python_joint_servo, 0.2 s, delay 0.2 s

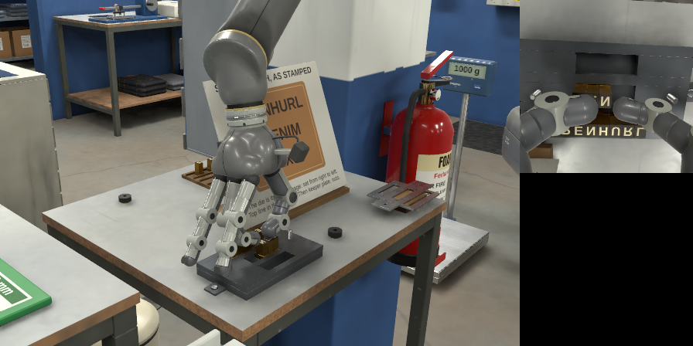R joints 17 38 12 114 -11 44 -72, 507 -11 45, -15 15 -98, 59 81 4, 12, tips 0 -20 158, 30 110 168, 0 16 161, -30 116 164. Torso joints 792. Base. Camera 418 760 446, 11 -93 -35, -99 -12 1
arm.servo_j([0.289, 0.664, 0.215, 1.986, -0.200, 0.774, -1.259])
arm.gripper.move(0.012)
arm.move_thumb(0.000, -0.020, 0.158)
arm.move_index(0.030, 0.110, 0.168)
arm.move_middle(0.000, 0.016, 0.161)
arm.move_ring(-0.030, 0.116, 0.164)
torso.move(0.792)
base.move(0.000, 0.000, 0.000)

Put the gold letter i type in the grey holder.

arm.servo_j([0.289, 0.637, 0.219, 1.977, -0.208, 0.817, -1.268])
arm.gripper.move(0.014)
arm.move_thumb(0.000, -0.019, 0.158)
arm.move_index(0.030, 0.115, 0.164)
arm.move_middle(0.000, 0.017, 0.160)
arm.move_ring(-0.030, 0.119, 0.161)
